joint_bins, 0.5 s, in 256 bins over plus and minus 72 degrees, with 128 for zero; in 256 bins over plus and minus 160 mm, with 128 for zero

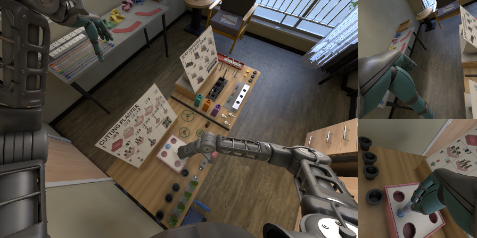R joints 31 49 -75 118 62 -48 -32, 300 -60 156, 0 0 -100, -2 100 0, 0, tips 15 39 125, 24 55 126, 6 51 126, -10 40 66. L joints 79 26 -43 77 50 -94 22, 679 185 600, 0 0 -100, -98 18 0, 96, tips 15 12 123, 21 -106 124, 4 -106 125, -13 -107 122. Torso joints 553. Base. Head -10 66. Camera 219 -10 894, 40 -7 -91, -17 -99 0

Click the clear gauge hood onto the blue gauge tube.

128 128 128 127 128 129 127 0 128 133 126 128 126 127 128 125 126 128 128 126 128 128 128 128 128 128 128 255 128 128 128 128 128 128 128 128 128 128 128 128 128 128 128 128 128 128
